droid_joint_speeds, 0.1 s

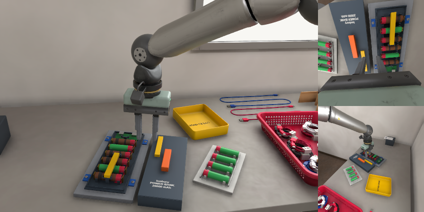R joints 47 47 9 73 -8 61 -109, 515 -419 907, 0 0 -100, 95 -30 0, 30. Torso joints 488. Camera 604 216 1301, -17 -89 -43, -98 17 3

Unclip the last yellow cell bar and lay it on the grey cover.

[-0.33, 0.24, 0.01, -0.47, -0.02, 0.23, 0.28, 0.73, 0.000]
